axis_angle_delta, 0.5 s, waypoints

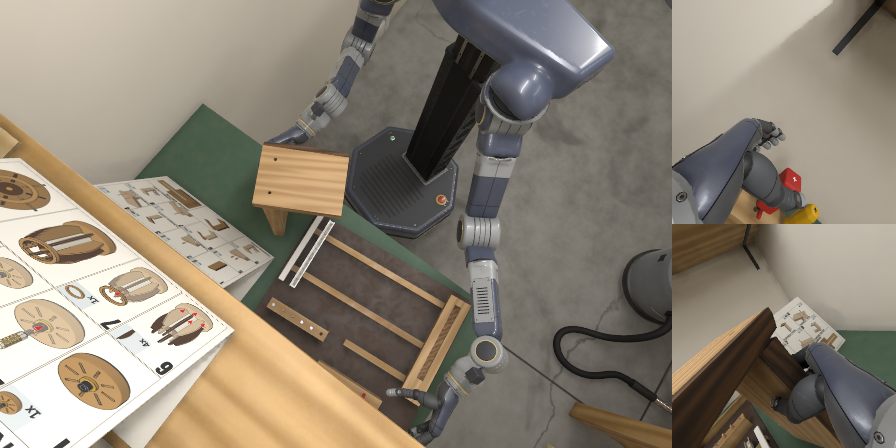R 541 -14 1068, 63 71 -32, 76 -64 7, 22, tips 14 25 125, 20 61 125, 5 62 125, -13 61 122, -28 59 109. L 634 591 1133, 83 -50 -24, -51 -86 0, 83, tips 15 3 124, 21 -96 125, 4 -96 125, -12 -96 122, -27 -94 107. Base. Camera 632 376 2103, -14 -20 -97, -82 57 0

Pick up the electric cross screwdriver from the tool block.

right position: 0.0 -0.3 0.0; rotation: 0.45 0.89 -0.03 1.0; gripper: 0.7; thumb: 0.4 3.9 -1.6; index: -0.1 -1.9 -0.8; middle: -0.1 -0.8 -0.3; ring: 0.1 -0.4 -0.1; little: 0.1 -0.3 -0.1
left position: 1.6 -1.1 -2.0; thumb: 0.0 0.0 0.0; index: 0.0 0.0 0.0; middle: 0.0 0.0 0.0; ring: 0.0 0.0 0.0; little: -0.1 -0.3 -0.2
